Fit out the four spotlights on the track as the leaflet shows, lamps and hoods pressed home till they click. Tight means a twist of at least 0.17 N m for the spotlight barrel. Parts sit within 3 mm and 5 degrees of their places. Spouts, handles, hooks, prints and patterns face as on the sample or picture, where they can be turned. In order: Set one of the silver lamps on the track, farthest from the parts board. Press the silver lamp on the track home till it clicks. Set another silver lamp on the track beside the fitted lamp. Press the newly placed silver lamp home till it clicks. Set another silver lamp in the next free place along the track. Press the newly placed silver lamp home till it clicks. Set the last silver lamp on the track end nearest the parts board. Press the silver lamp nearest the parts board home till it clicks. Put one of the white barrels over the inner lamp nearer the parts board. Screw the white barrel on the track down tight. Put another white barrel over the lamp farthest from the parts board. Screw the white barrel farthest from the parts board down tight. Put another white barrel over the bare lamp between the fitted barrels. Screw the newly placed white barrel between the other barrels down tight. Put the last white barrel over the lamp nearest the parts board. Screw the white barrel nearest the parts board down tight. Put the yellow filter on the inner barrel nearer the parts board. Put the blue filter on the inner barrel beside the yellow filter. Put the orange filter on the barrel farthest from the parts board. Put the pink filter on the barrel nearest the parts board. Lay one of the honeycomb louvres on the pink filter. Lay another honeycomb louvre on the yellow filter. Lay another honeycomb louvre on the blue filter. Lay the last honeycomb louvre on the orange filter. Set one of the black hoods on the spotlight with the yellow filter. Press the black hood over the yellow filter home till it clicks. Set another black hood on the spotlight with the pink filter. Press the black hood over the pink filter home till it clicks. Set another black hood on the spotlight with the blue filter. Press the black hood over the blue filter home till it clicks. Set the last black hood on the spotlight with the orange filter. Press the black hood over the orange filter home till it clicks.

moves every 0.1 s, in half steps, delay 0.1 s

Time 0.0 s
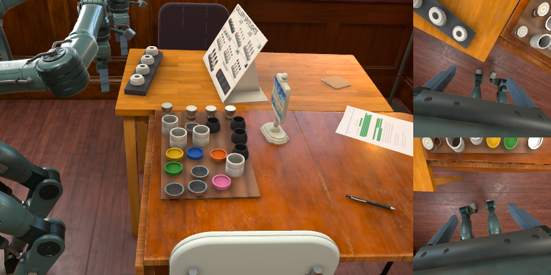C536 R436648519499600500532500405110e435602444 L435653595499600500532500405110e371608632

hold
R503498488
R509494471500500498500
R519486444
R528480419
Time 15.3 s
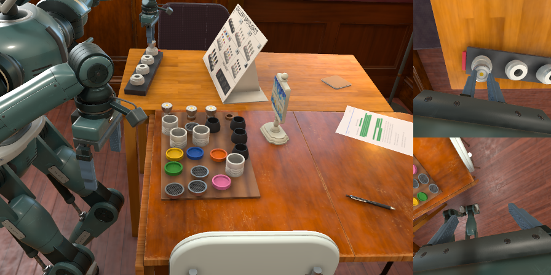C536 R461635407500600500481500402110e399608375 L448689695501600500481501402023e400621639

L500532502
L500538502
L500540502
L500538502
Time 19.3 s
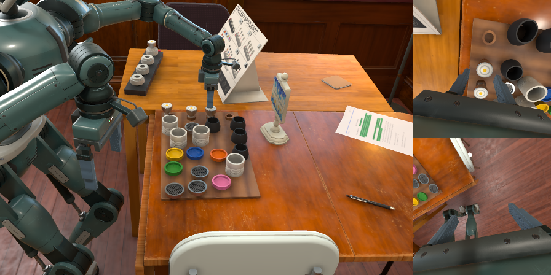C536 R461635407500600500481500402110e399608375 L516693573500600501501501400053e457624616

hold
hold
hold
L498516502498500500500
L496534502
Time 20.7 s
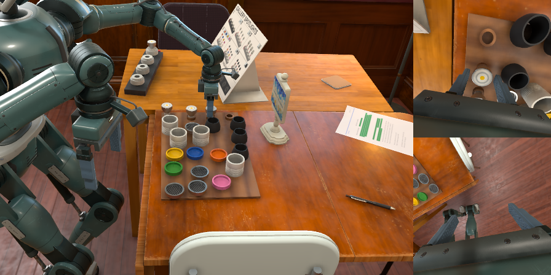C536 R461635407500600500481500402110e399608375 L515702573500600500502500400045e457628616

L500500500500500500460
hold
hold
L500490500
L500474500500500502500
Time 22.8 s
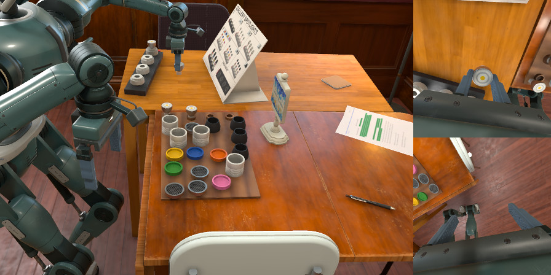C536 R461635407500600500481500402110e399609375 L480684628500600500502500400038e405621639

L439500594e440498500
L439500594e446500499
L441500594502500502500e453500496
L441498596e459500496
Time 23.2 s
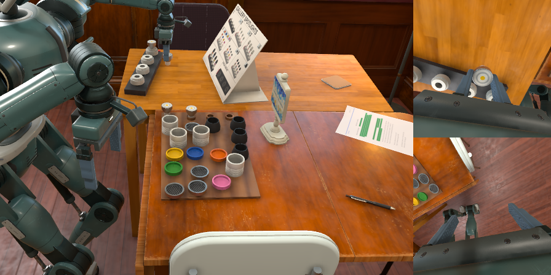C536 R461635407500600500481500402110e399608375 L469684645500600499502499400038e395621639

L441498592e465500495
L442498588e471500495
L453500573e482500498
L467500553e492500499
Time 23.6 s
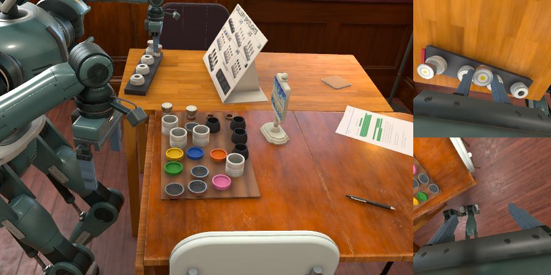C536 R461635407500600500481500402110e399608375 L455684667500600500502500400038e387621638

L479500532e496504496
L491498513e498502500
hold
L502500500
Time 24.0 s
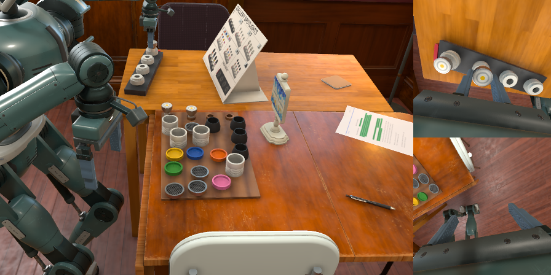C536 R461635407500600500481500402110e399608375 L451684672500600500502500400038e386621638

hold
L496502500
L486504499
L478506498
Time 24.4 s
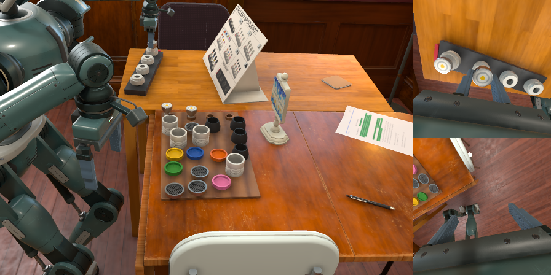C536 R461635407500600500480500402110e399608375 L451684672500600500502500400038e385621637

L474510497
L478512498
L486514499
L494514499
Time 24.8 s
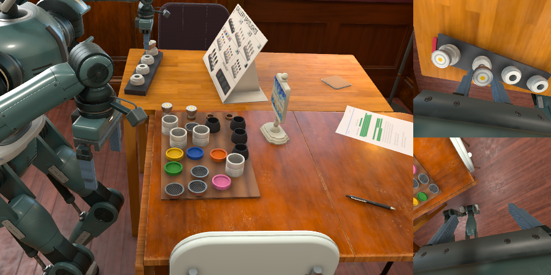C536 R461635407500600500480500402110e399608375 L446686672500600500502500400038e381621637

L498516500
L500518500
L500520500
L500518500
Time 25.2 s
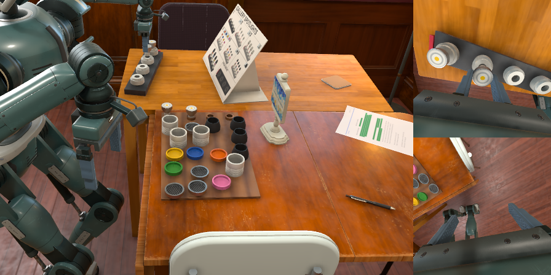C536 R461635407500600500481500402110e399608375 L446690672500600500502500400038e382621637

L500516500
L500512500
hold
hold
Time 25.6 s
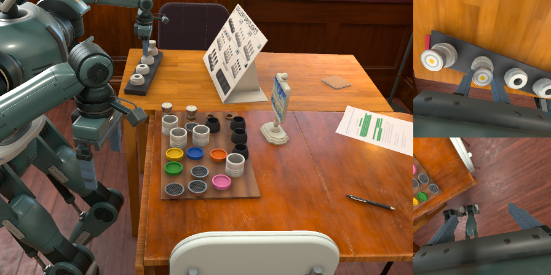C536 R461635407500600500481500402110e399608375 L446693672500600500502500400038e382622637

hold
L500498500500500500510
L500494500
L500480500
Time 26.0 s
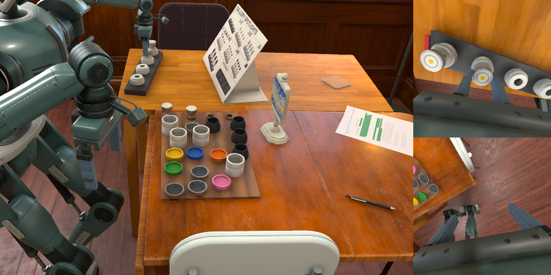C536 R461635407500600500481500402110e399608375 L446693672500600500502500400047e382621637

L502466500
L502468500
L502482500500500500475
L502494500
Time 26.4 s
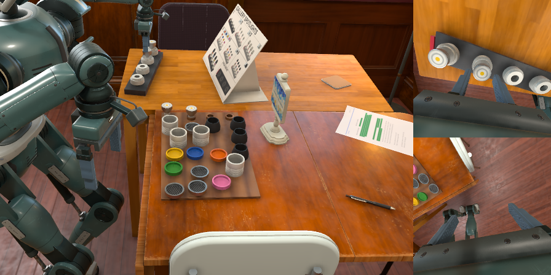C536 R461635407500600500480500402110e399608375 L446687672500600500502500400048e381620637

L502500500
L502506500
L500508500
L500510500
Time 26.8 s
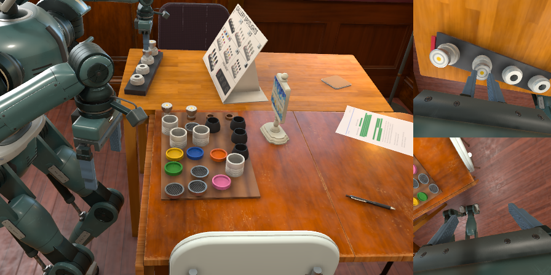C536 R461635407500600500481500402110e399608375 L446687672500600500502500400023e382620637

L500512500
hold
L500504500
hold
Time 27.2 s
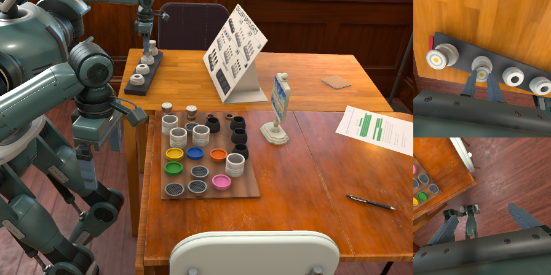C536 R461635407500600500481500402110e399608375 L446689672500600500502500400023e382621637

hold
L500504502
L500506502
L500508502
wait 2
L498518500e498512498
L498528500e500512500
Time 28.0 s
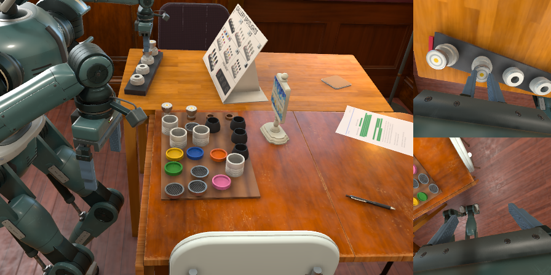C536 R460635407500600500481500402110e399608375 L446689672500600500502500400023e382621637

L500534502
L498540502
L498542502
L498538502
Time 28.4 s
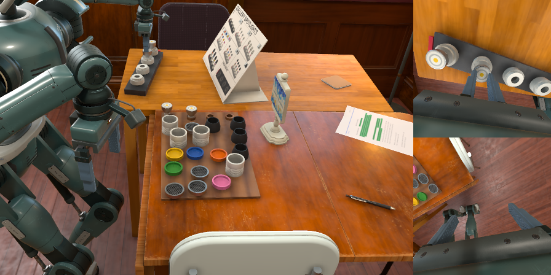C536 R460636407500600500481500402110e399608375 L446689672501600500502500400023e382622637

L498526502
L500512502
L500508502
hold
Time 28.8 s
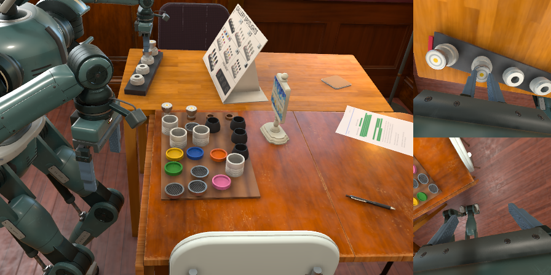C536 R460636407500600500480500402110e399608375 L446689672500600500502500400023e382622637

hold
hold
L502488498
L505470489500500500530
L520466460
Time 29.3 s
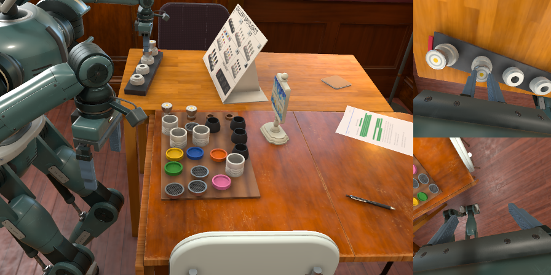C536 R461635408500600500480500402110e399608375 L447688671500600500502500400023e382621637

L537474428
L549488405
L552502397e519504506
L554508394e529506509
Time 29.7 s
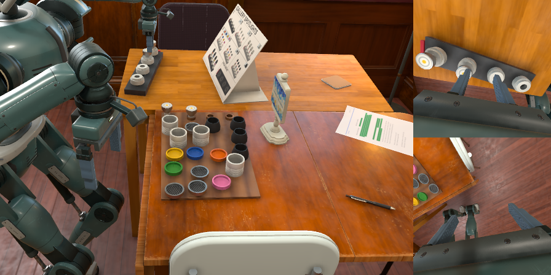C536 R461635407500600500480500402110e399608375 L454683656499600500502500400053e383620637

L556510394e541502510
L554512394498500498500e549500509
L554514394e557502509
L554512394e567502508
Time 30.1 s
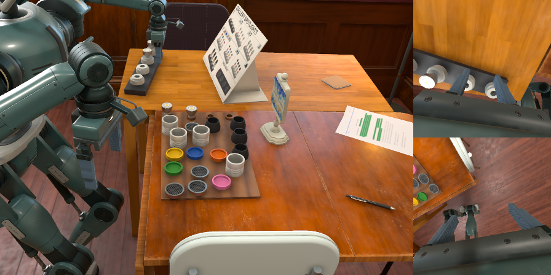C536 R461635407500600500481500402110e399608375 L465685634500600500502500400053e393620639

L554512394e577502503
L554512392
L554514394
L554512394
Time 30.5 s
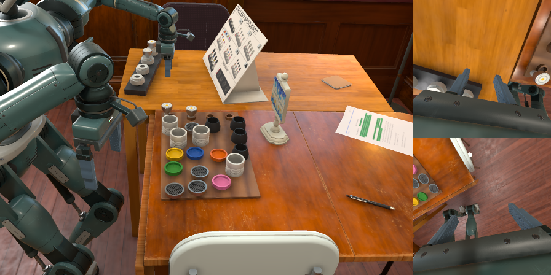C536 R461635407500600500481500402110e399608375 L477688612500600500502500400053e411621639

L554512394
L552512395
L552512395
L551512399e598502458
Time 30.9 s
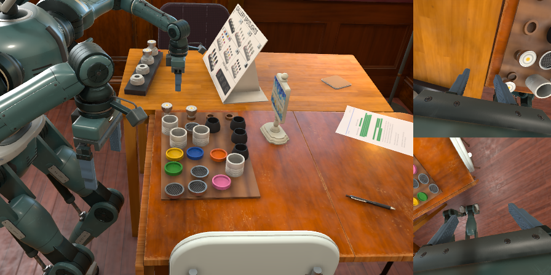C536 R461635407500600500481500402110e399608375 L488690590500600501502501400053e432622633

L549512405e592496453
L539508426e568498459
L525506449
L512504475498500500500
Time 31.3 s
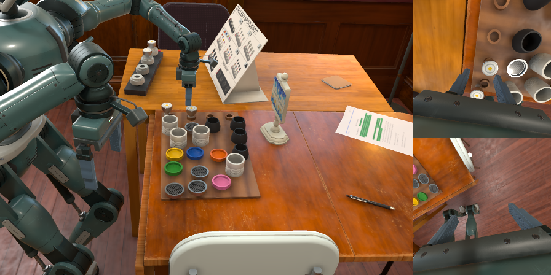C536 R461635407500600500480500402110e399608375 L497692573500600501502501400053e448622625

hold
hold
hold
hold
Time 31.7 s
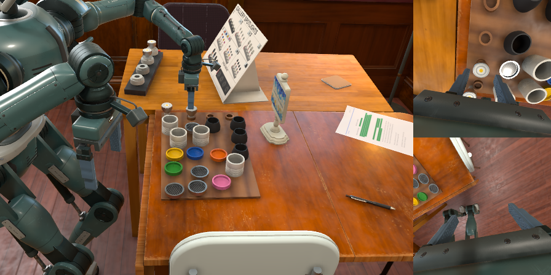C536 R461635407500600500481500402110e399608375 L498693570500600500502500400053e448623624

L498516504
L496534504
L498544504
L500540502
